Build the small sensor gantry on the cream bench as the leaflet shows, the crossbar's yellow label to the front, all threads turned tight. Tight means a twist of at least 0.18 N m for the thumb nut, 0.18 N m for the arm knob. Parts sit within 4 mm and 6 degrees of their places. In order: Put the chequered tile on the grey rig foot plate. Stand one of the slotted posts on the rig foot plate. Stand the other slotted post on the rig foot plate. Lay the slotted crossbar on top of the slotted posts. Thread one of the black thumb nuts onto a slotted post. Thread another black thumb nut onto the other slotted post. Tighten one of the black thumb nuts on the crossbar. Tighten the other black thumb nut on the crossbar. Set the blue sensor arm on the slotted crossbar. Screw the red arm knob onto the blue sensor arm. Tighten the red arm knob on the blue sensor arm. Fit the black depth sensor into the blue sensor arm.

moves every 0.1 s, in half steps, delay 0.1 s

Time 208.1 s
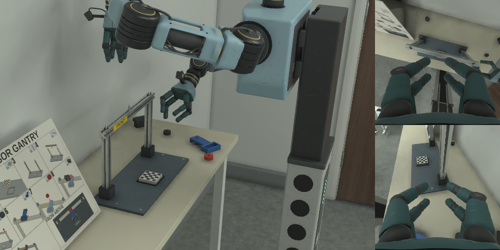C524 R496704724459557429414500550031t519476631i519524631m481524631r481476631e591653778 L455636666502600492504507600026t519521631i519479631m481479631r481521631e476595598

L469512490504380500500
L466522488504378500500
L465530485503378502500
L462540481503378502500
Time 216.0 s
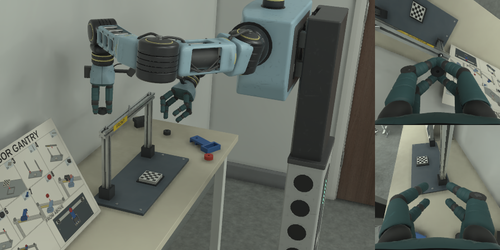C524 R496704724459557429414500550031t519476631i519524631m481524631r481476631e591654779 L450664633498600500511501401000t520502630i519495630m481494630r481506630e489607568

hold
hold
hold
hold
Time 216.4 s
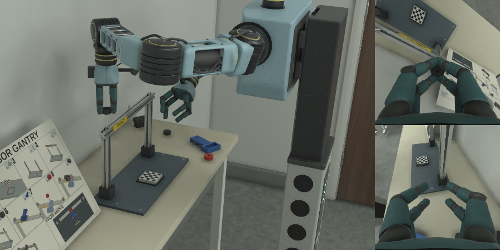C524 R496704724459557429414500550031t519476631i519524631m481524631r481476631e591654779 L452663632500600500515500401000t520502630i519495630m481494630r481506630e491607566

L501516498
L500532500
L500542500
L499540502
L500528500
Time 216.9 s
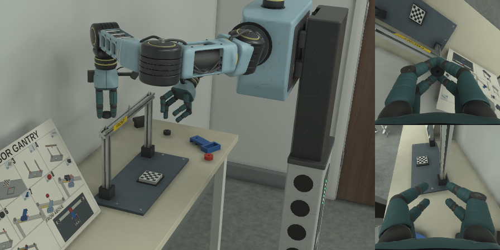C524 R496704724459557429414500550031t519476631i519524631m481524631r481476631e591654779 L452668632500600500515500401000t520502630i519495630m481494630r481506630e491608566

hold
hold
hold
hold
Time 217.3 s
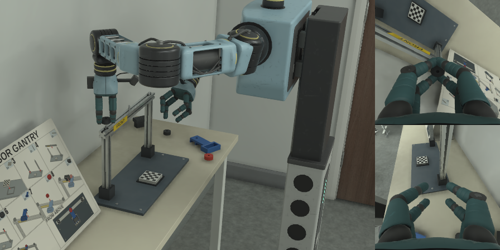C524 R496704724459557429414500550031t519476631i519524631m481524631r481476631e591654779 L451671632500600500515500401000t520502630i519495630m481494630r481506630e490609566

L502500501
L503502502498502499500
L503506502
L504510500
L503512499
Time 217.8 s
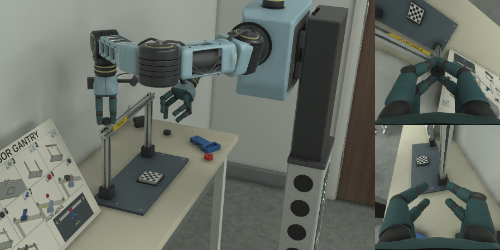C524 R496704724459557429414500550031t519476631i519524631m481524631r481476631e591654779 L452672632501600500514500401000t520502630i519495630m481494630r481506630e490609567

L503512499
L503510499
hold
hold
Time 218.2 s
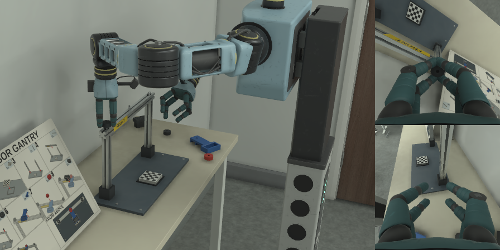C524 R496704724459557429414500550031t519476631i519524631m481524631r481476631e591654779 L452674632501600499514499401000t520502630i519495630m481494630r481506630e490609567

hold
R500502504507484499500t500503500i500495499m500495499r500505499
R499506511515466497500t500513496i500479493m500479493r500522493
R495510522525444496500t500506499i500490498m500490498r500510498
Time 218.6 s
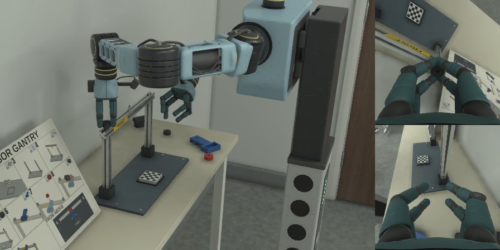C524 R496704724462558428412499547028t519478631i519522631m481522630r481478630e590654779 L452674632500600499514499401000t520502630i519495630m481494630r481506630e490609567

R493514528533426498500t500516494i500476490m500476490r500524490
R492518535539412499500t500494502i500510503m500510503r500490503
R491520536542404503500t500492503i500512504m500512504
R492520539544400506500r500486505
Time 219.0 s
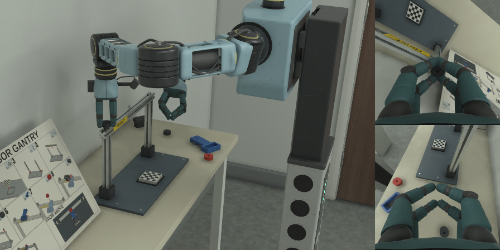C524 R495708729491572431400495507007t519486628i519509627m481510628r481490628e577656778 L452674632500600499514499401000t520502630i519495630m481494630r481506630e490609567

R493520537544398511500
R495520538543398517500
R495522538542398523500
R494524540537398528500e448476491
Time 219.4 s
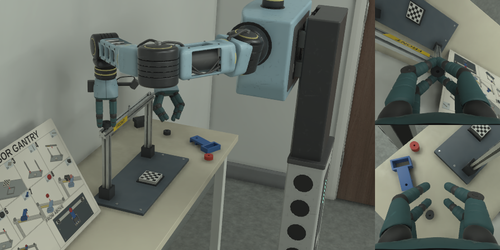C524 R494712736521588457417493445025t519479631i519520631m481520631r481480631e558654774 L452674632500600499514499401000t520502630i519495630m481494630r481506630e490609567

R494524540535398531500
R496526541532398534500
R498526540527398538500
R498526540520402538500
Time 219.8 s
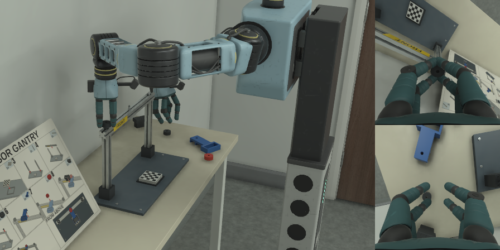C524 R493716743521596483455494411025t519479631i519521631m481521631r481479631e554651774 L452674632500600500514499401000t520502630i519495630m481494630r481506630e490609567

R500524537516408537500
R500522532512422532500
R502518526508438527500
R500510516504460518500
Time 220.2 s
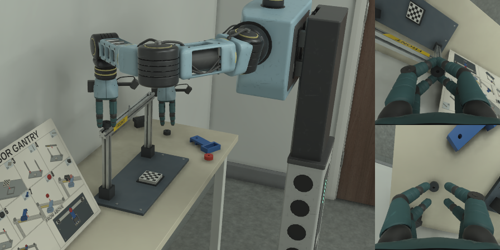C524 R493720749506600499504499400025t519479631i519521631m481521631r481479631e558649777 L452674632500600500514499401000t520502630i519495630m481494630r481506630e490609567

hold
hold
hold
hold
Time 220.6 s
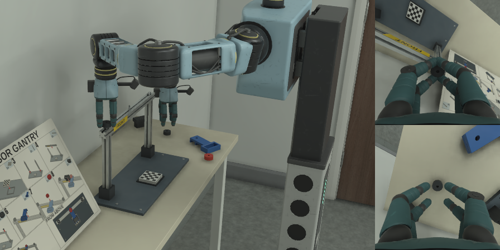C524 R492721751500600500517500401025t519479631i519521631m481521631r481479631e561648779 L452674632500600500514499401000t520502630i519495630m481494630r481506630e490609567

hold
R503522499
R503546499498500499500
R504560500
R504558500
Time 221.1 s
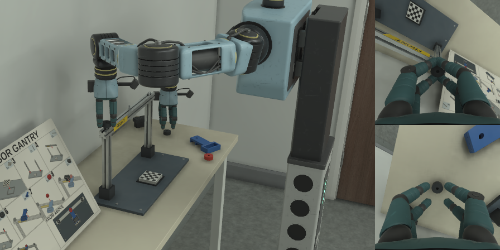C524 R492726751500600500517500401025t519479631i519521631m481521631r481479631e561649778 L452674632500600500514499401000t520502630i519495630m481494630r481506630e490609567

R503540499
hold
R503508499
Rt500505500i500496500m500496500r500505500
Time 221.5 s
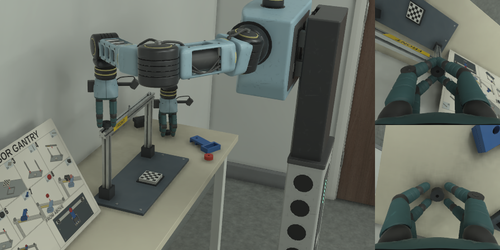C524 R492732751500600500517499401025t519479631i519521631m481521631r481479631e560652776 L452674632500600500514499401000t520502630i519495630m481494630r481506630e490609567

hold
Rt500505500i500496500m500496500r500505500
Rt500505500i500496500m500496500r500505500
Rt500505500i500496500m500496500r500505500
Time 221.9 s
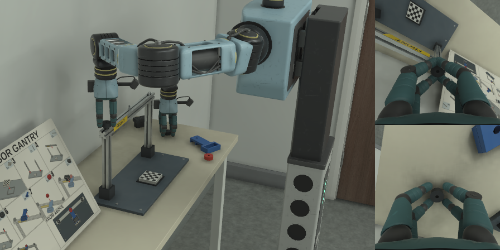C524 R493732751500600500517500401016t519484631i519517631m481517631r481484631e560652776 L452674632500600500514499401000t520502630i519495630m481494630r481506630e490609567

Rt500505500i500496500m500496500r500505500
Rt500505500i500496500m500496500r500505500
Rt500505500i500496500m500496500r500506500
Rt500505500i500496500m500496500r500506500
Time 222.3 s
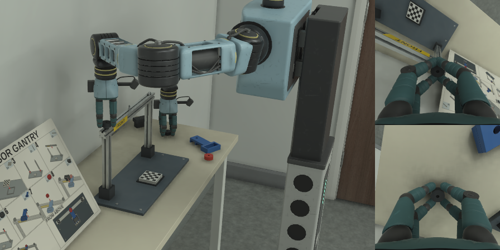C524 R493732751500600500517500401006t519490631i519512631m481512631r481490631e560652776 L452674632500600500514499401000t520502630i519495630m481494630r481506630e490609567

Rt500505500i500496500m500496500r500505500
Rt500501500i500495500m500501500
Ri500495500m500501500
Ri500494500
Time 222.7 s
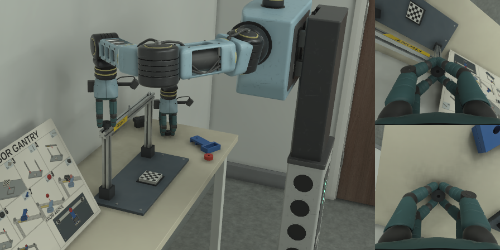C524 R493732751500600500517500401000t519493632i519510632m481511631r481493632e560652776 L452674632500600500514499401000t520502630i519495630m481494630r481506630e490609567

Rt500505498i500496498m500494498r500506497
Rt500508497i500491495m500489496r500511495
Rt500511496i500487493m500485494r500515493
Rt499509496r500514493
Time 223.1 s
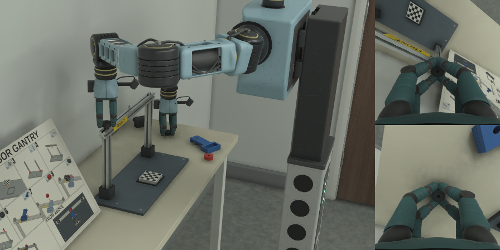C524 R493732751500600500517500401000t519496631i519508631m481509631r481496631e560652776 L452674632500600499514499401000t520502630i519495630m481494630r481506630e490609567

Rt499507497i500489495m500490496r500511495
Rm500490496
Rt500506498i500491496m500492497r500509496
hold
Rm500491496
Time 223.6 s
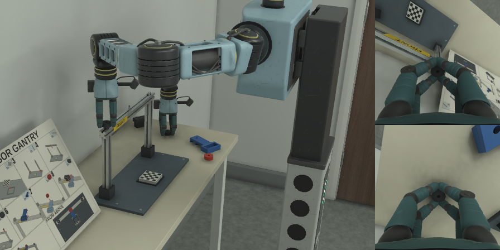C524 R493732751500600500517500401000t519496631i519508631m481509631r481496631e560652776 L452674632500600499514499401000t520502630i519495630m481494630r481506630e490609567

Rt499506497
R503484499
R502460497
R502426497498498499500
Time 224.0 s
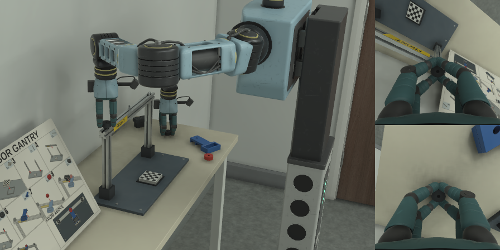C524 R493731751500600500517499401000t519496631i519508631m481509631r481496631e561651777 L452674632500600499514499401000t520502630i519495630m481494630r481506630e490609567

R500394496498494499500
R496368491500484500500t500507497i500489495m500489496r500511495
R492354482500470500500t500508496i500487494m500488495r500512494
R485348469500450500500i500486493m500487494r500513493
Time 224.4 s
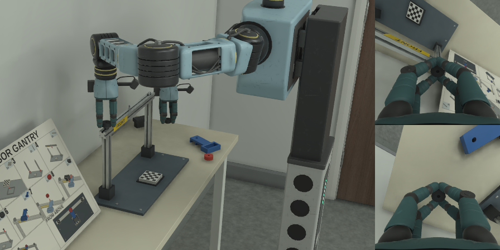C524 R492717750500600499520499402000t519496631i519508631m481509631r481496631e562647780 L452674632500600499514499401000t520502630i519495630m481494630r481506630e490609567

R479350456500430500500e453452506
R476360445500410500500t499508496
R474376435500398500500
R473396430501390498500
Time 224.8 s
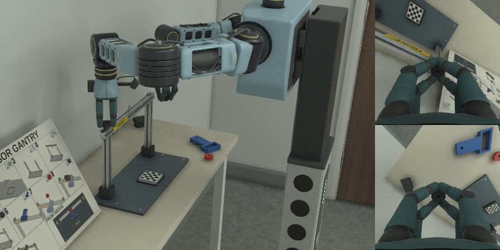C524 R489691743500600499557500418000t519496631i519508631m481508631r481496631e553638781 L452674632500600499514499401000t520502630i519495630m481494630r481506630e490609567

R473412425500388500500
R475426422500388500500
R476436420500388500500
R478442417500388500500e432458462
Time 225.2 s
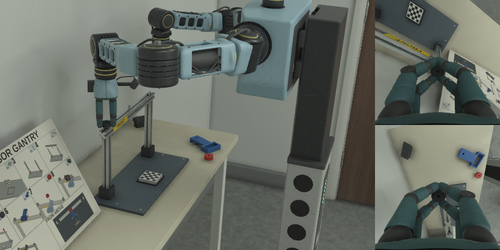C524 R484676730500600500595500467000t519496631i519508631m481508631r481496631e542634776 L452674632500600499514499401000t520502630i519495630m481494630r481506630e490609567

R477448414499388502500e432450458
R479454410499390502500e436442458
R481458407499394502500e439444453
R485462412499408502500e446456449
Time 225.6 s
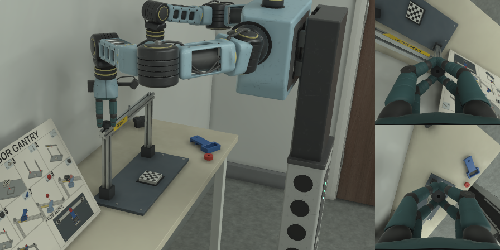C524 R480669718500600500598500522000t519496631i519508631m481508631r481496631e534628771 L452674632500600499514499401000t520502630i519495630m481494630r481506630e490609567

R488468418499432502500e450470445
R492478436499456502500e466482458
R496486461
R501494482t500506498i500490496m500491497r500509496
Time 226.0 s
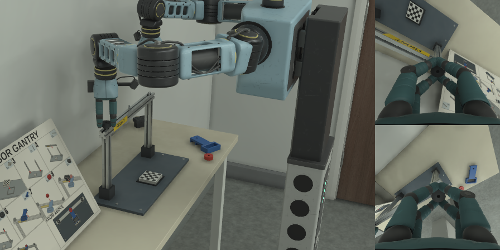C524 R478663703500600500578500562000t519496631i519508631m481508631r481496631e525621762 L452674632500600500514499401000t520502630i519495630m481494630r481506630e490609567

hold
Rm500491496
Rt499506497
Rt499505497i500490496m500491496r500509496
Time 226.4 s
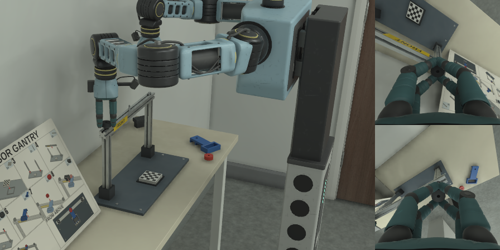C524 R477663702500600500577500564000t519496631i519508631m481508631r481496631e524621761 L452674632500600500514499401000t520502630i519495630m481494630r481506630e490609567

hold
R503500504t499506497r500510495
hold
hold
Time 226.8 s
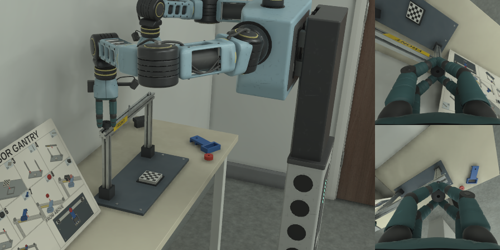C524 R477663702500600500577501564000t519496631i519508631m481508631r481496631e524621761 L452674632500600500514500401000t520502630i519495630m481494630r481506630e490609567

R503498504
hold
R503498502
hold
R503502502
R502516501
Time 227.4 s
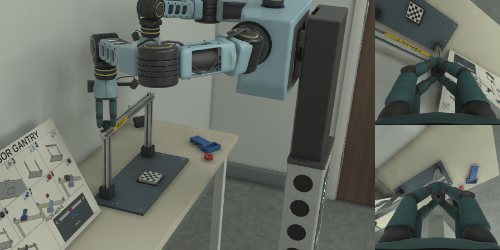C524 R477663702500600500577501564000t519496631i519508631m481508631r481496631e525621762 L452674632500600500514500401000t520502630i519495630m481494630r481506630e490609567

R502532501501500498500
R503544499
R503544499
R503530499
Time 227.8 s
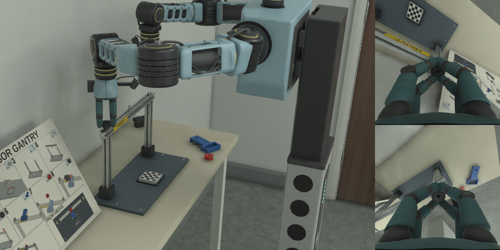C524 R477668702501600500577500564000t519496631i519508631m481508631r481496631e525623762 L452674632500600500514500401000t520502630i519495630m481494630r481506630e490609567

hold
hold
hold
R502500501
hold
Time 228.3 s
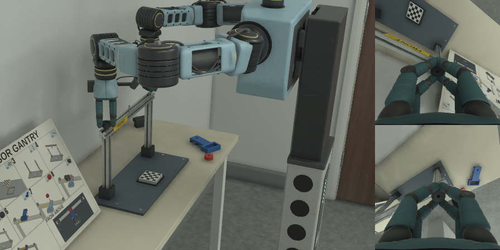C524 R477671702501600500577500564000t519496631i519508631m481508631r481496631e525625761 L452674632500600500514500401000t520502630i519495630m481494630r481506630e490609567

R501500503
R501502503
R501506503
R502508501
R502510501
R502512501
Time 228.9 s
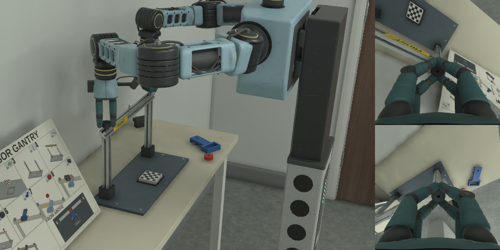C524 R477672702501600500577500564000t519496631i519508631m481508631r481496631e525625761 L452674632500600500514500401000t520502630i519495630m481494630r481506630e490609567

R502510501
R502510501t500507497i500488495m500489495r500511495
R502498501t500508496i500486494m500487494r500512494 L502498501
Ri500487494
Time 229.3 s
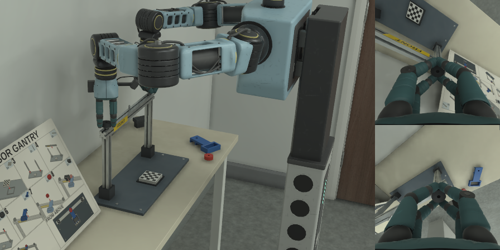C524 R477673702500600500577500564000t519497631i519508631m481508631r481496631e525625761 L452674632500600500514500401000t520502630i519495630m481494630r481506630e490609567

hold
hold
hold
hold
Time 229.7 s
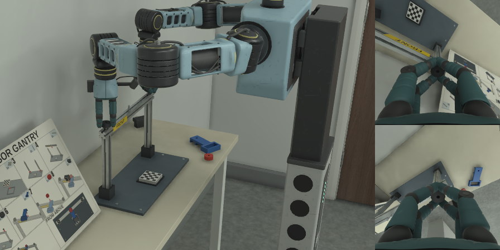C524 R477673702501600500577500564000t520499630i519505630m481508631r481496631e525625761 L452674632501600500514499401000t520502630i519495630m481494630r481506630e490609567

hold
R503500502499500502500
R504502500
R506506501r500513493
R504506500
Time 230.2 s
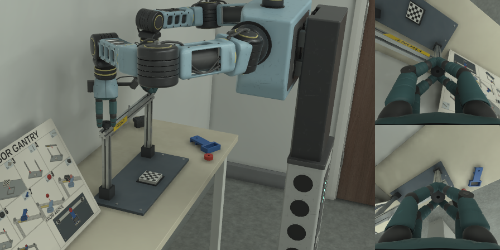C524 R477673702500600500577500564000t520499630i519505630m481508631r481496631e525626762 L452674632501600500514499401000t520502630i519495630m481494630r481506630e490609567

R503506502
hold
R502500501
hold
hold
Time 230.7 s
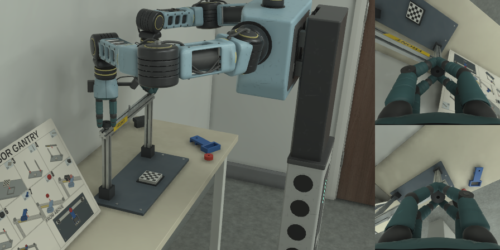C524 R477673702500600500577500564000t520499630i519505630m481508631r481496631e525626762 L452674632500600500514500401000t520502630i519495630m481494630r481506630e490609567

R503500502
hold
hold
R503480502
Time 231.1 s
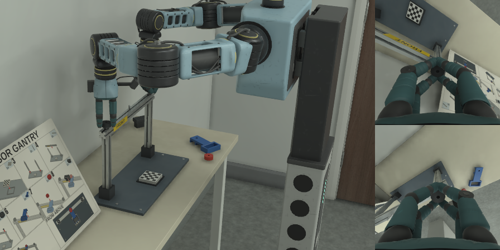C524 R477673702500600500577500564000t520499630i519505630m481508631r481496631e525626762 L452674632501600500514500401000t520502630i519495630m481494630r481506630e490609567

R503462502
R502448501
R503446499
R504460500
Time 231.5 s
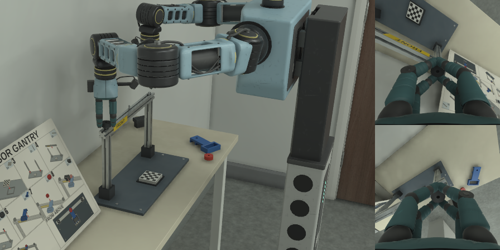C524 R477667702500600500577500564000t520499630i519505630m481508631r481496631e525624762 L452674632501600500514499401000t520502630i519495630m481494630r481506630e490609567

hold
hold
hold
hold
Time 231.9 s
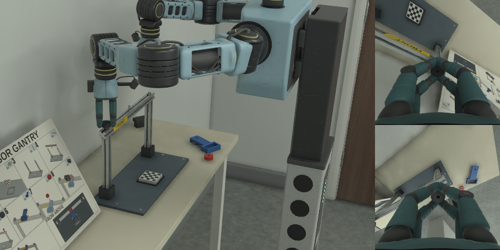C524 R477664702500600500577500564000t520499630i519505630m481508631r481496631e525622762 L452674632501600500514499401000t520502630i519495630m481494630r481506630e490609567

R502516501
R502532501
R502544501
R502544501502500501500
R502532501
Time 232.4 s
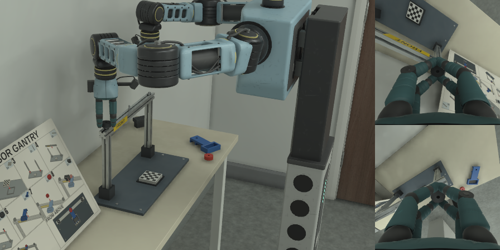C524 R477668702500600500577500564000t520499630i519505630m481508631r481496631e525624762 L452674632501600500514500401000t520502630i519495630m481494630r481506630e490609567

hold
hold
hold
hold
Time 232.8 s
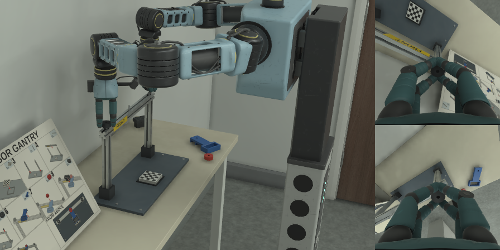C524 R477672702500600500577500564000t520499630i519505630m481508631r481496631e525625761 L452674632501600500514500401000t520502630i519495630m481494630r481506630e490609567

hold
R503500502
R503502502498500499500
R503506502
R503510502
R504512500
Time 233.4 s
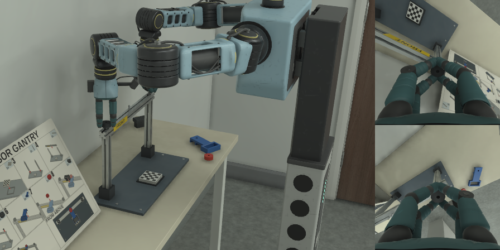C524 R477672702500600500577500564000t520499630i519505630m481508631r481496631e525626762 L452674632501600500514500401000t520502630i519495630m481494630r481506630e490609567

R504512500
hold
R502498501
hold
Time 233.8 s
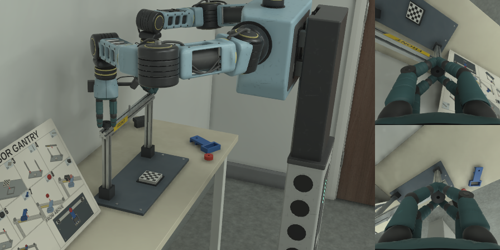C524 R477673702500600500577500564000t520499629i519505630m481508631r481497631e525626762 L452674632500600500514500401000t520502630i519495630m481494630r481506630e490609567

hold
hold
hold
hold
R503500502
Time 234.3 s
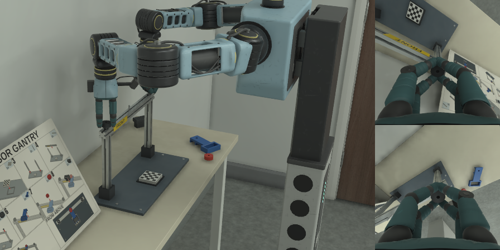C524 R477673702500600500577500564000t520499629i519505630m481508631r481496631e525626761 L452674632501600500514500401000t520502630i519495630m481494630r481506630e490609567

R503502502
R503504502
R503508502
R503510502
hold
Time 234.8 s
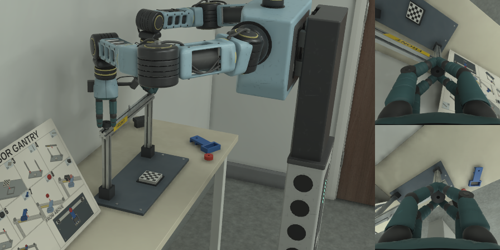C524 R477673702500600500577500564000t520499629i519505630m481508631r481496631e525626762 L452674632501600500514500401000t520502630i519494630m481494630r481506630e490609567

R502498501
hold
hold
hold
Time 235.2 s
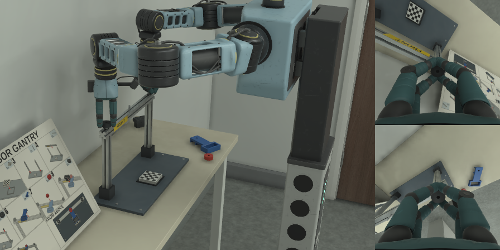C524 R477673702500600500577500564000t520499629i519505630m481508631r481497631e525626762 L452674632501600500514500401000t520502630i519495630m481494630r481506630e490609567

hold
hold
R503500502
R503502502
hold
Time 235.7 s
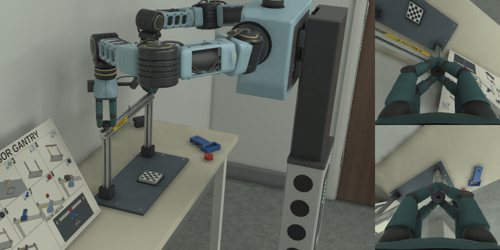C524 R477673702500600500577500564000t520499629i519505630m481508631r481496631e525626762 L452674632501600500514500401000t520502630i519495630m481494630r481506630e490609567

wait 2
R502502501
hold
R503498502
hold
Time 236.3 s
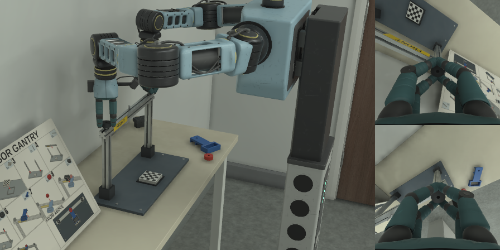C524 R477673702500600500577500564000t520499629i519505630m481508631r481497631e525626762 L452674632501600500514500401000t520502630i519494630m481494630r481506630e490609567

R504498500
R503496499
R501498498
R501500498
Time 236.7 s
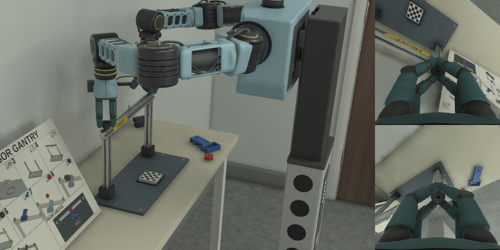C524 R477673702500600500577500564000t520499629i519505630m481508631r481496631e525626762 L452674632501600500514499401000t520502630i519495630m481494630r481506630e490609567

R502504501
hold
R503504502
R502504501
